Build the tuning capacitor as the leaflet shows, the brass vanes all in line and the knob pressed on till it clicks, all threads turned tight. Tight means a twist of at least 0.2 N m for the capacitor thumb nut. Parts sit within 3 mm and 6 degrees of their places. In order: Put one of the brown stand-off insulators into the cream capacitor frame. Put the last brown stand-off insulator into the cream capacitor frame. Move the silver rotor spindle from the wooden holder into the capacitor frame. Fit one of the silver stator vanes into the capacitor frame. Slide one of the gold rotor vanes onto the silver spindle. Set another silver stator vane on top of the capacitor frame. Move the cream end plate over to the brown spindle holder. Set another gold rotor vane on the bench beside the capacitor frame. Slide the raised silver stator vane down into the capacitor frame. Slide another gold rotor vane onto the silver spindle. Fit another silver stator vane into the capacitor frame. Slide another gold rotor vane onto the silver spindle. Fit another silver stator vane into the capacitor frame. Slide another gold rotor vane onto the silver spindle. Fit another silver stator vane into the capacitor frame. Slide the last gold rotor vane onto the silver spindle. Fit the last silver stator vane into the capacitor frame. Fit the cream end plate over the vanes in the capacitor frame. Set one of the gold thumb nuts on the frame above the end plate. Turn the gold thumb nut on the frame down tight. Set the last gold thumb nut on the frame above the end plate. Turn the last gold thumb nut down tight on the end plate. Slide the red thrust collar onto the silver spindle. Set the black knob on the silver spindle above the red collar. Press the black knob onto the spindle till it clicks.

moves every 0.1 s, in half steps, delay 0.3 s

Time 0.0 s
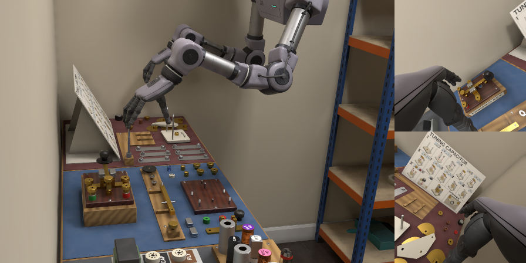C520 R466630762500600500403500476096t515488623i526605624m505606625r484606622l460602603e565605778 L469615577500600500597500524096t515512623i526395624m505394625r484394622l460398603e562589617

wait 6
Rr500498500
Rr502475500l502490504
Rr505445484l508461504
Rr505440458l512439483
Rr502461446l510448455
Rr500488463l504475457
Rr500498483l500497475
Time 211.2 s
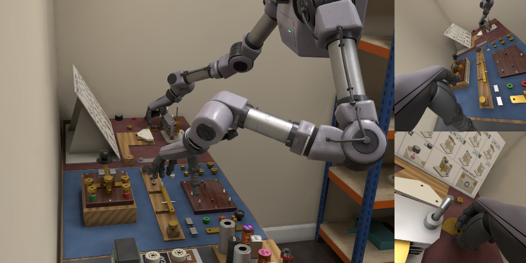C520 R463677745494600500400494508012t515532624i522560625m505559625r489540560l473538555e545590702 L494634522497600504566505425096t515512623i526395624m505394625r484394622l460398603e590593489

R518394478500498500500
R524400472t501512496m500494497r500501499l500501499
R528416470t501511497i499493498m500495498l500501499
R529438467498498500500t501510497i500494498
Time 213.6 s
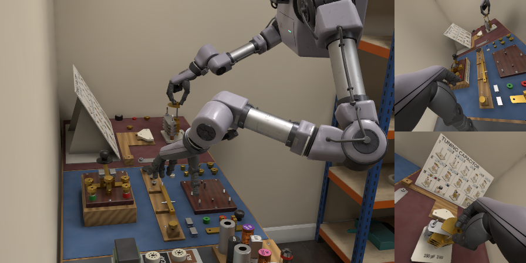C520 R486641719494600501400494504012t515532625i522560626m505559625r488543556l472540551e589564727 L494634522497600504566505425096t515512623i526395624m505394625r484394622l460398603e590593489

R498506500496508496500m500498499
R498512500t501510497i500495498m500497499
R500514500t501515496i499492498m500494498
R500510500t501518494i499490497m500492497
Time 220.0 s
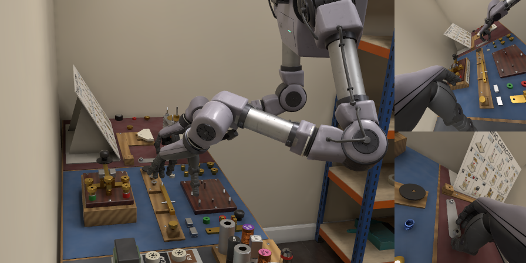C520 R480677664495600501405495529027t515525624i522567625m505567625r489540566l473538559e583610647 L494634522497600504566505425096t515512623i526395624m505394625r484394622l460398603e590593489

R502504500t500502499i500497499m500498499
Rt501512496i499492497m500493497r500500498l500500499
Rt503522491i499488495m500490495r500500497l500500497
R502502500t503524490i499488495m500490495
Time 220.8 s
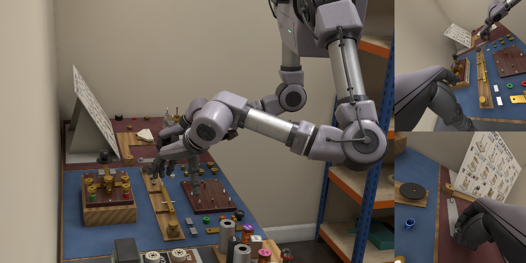C520 R480677663495600501405495529006t515535623i521558625m505555624r489540563l473538556e583610647 L494634522497600504566505425096t515512623i526395624m505394625r484394622l460398603e590593489

R501444510500510500500l500501498
R500426526500528500500t503521491r500501497l500501498
R499416542500546500500
R502422554500558500500t503520492m500491496r500501498l500501498
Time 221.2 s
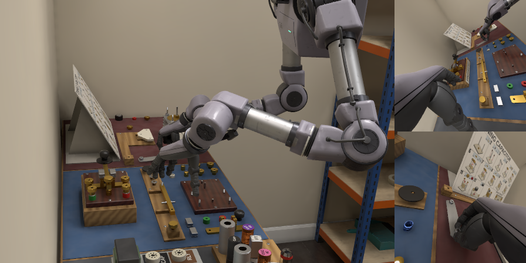C520 R480673664495600501405495531006t514536623i521558625m505555624r489540560l473538554e584610647 L494634522497600504566505425096t515512623i526395624m505394625r484394622l460398603e590593489

R503432560502562500500t503519493r500501499
R501442562502564500500r500501499
R501450560500564500500i499487495r500502499l500501499
R501454562500566500500
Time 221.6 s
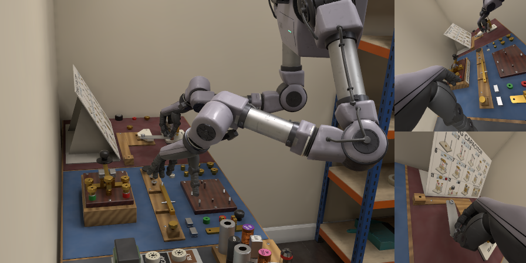C520 R481658672495600502418495557006t514536623i521558625m505555624r488541557l473539552e584610646 L494634522497600504566505425096t515512623i526395624m505394625r484394622l460398603e590593489

R501460562502566498500t503518493i499488495m500493496
R501470562502564498500
R501478562502564500500t503517494m500493497
R503484562500566500500t502518493
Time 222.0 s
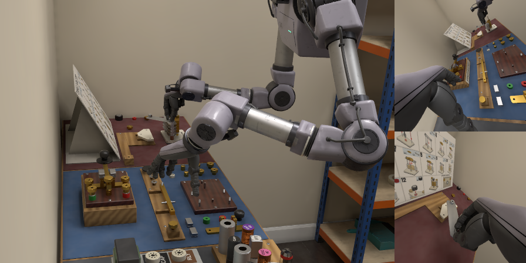C520 R481647685497600504454495589006t515535623i521557625m505555624r488543556l472540551e575611651 L494634522497600504566505425096t515512623i526395624m505394625r484394622l460398603e590593489

R503490558500562498500
R502504546502548498500
R500516530502530500500
R501516516500518500500
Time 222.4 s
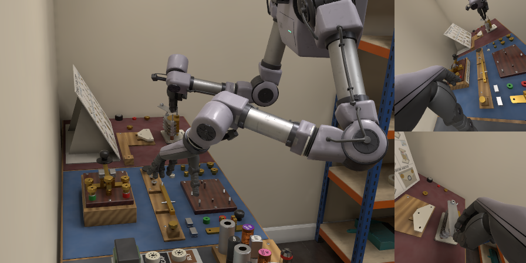C520 R482642698499600505501495600006t515535623i521557625m505555624r488543556l472540551e562610660 L494634522497600504566505425096t515512623i526395624m505394625r484394622l460398603e590593489

R501510508
R498504504500502500500
hold
hold
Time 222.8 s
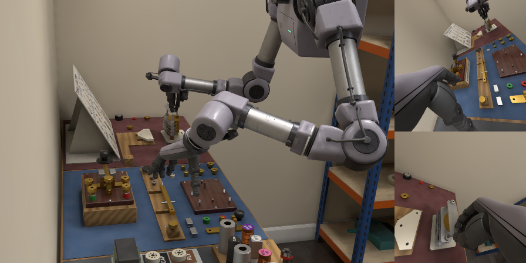C520 R483644706501600505528495596006t515535623i521557625m505555624r488543556l472540551e555608666 L494634522497600504566505425096t515512623i526395624m505394625r484394622l460398603e590593489

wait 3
Rt502517494m500492496
hold
hold
R500506496506494500500
R500514494512488499500
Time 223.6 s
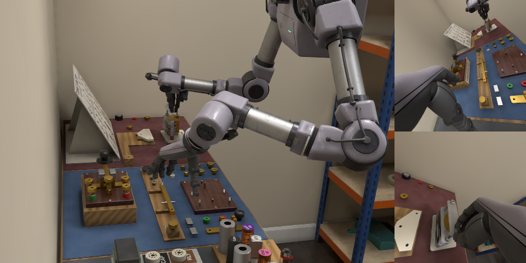C520 R482645706501600505528495596006t515535623i521557625m505555624r488543556l472540551e555608666 L494634522497600504566505425096t515512623i526395624m505394625r484394622l460398603e590593489

R501518494510492499500
R502518498
R500510502
hold
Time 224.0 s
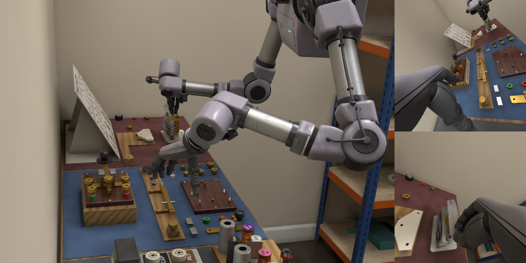C520 R482646706501600509524491597006t515535623i521557625m505554624r488543556l472540551e556609664 L494634522497600504566505425096t515512623i526395624m505394625r484394622l460398603e590593489

hold
hold
R500506498494498500500t502519493
R500510500490496499500
